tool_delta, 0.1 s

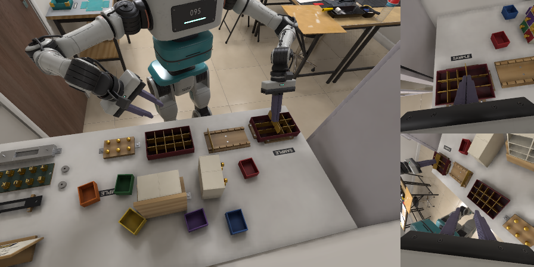R -136 521 448, 46 82 34, -66 57 -49, 44. L 361 664 534, 11 84 -53, -98 0 -20, 1. Base. Camera 744, 4 83 56, 100 -5 0

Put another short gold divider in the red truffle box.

R500500500500500500500 L499501503500500500499 B500500500
